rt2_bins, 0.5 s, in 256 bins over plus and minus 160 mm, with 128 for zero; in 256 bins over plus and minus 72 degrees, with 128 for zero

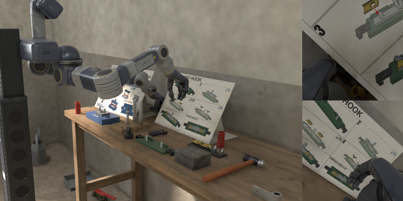R 501 -421 203, 0 0 -100, 100 0 0, 24, tips 15 27 124, 24 66 126, 6 66 125, -10 41 66, -21 39 60. L 651 -102 29, 0 0 -100, -99 17 0, 20, tips 15 -28 124, 24 -63 126, 6 -63 125, -10 -40 66, -21 -39 60. Base. Camera -437 -1570 526, 56 80 -22, 82 -57 0

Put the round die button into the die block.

0 128 128 128 128 128 128 190 128 128 128 128 128 128 128 128 128 128 128 128 128 128 128 128 128 135 128 128 128 248 128 123 126 128 129 127 128 131 127 128 128 124 128 127 124 128 128 128
